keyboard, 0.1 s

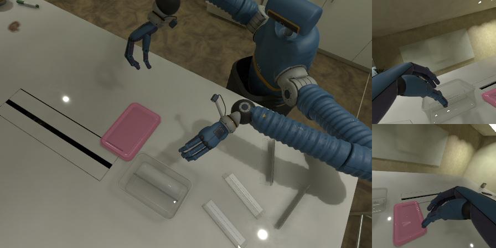R -140 691 598, -1 85 -52, -97 -13 -21, 26, tips 15 21 145, 23 62 143, 6 62 143, -11 62 138. L 23 774 301, -70 69 -18, 37 58 73, 40, tips 15 -14 144, 23 -69 142, 6 -69 142, -10 -70 138. Camera 1974, 3 89 45, 100 -3 0

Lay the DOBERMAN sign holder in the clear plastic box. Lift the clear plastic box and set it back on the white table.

esc
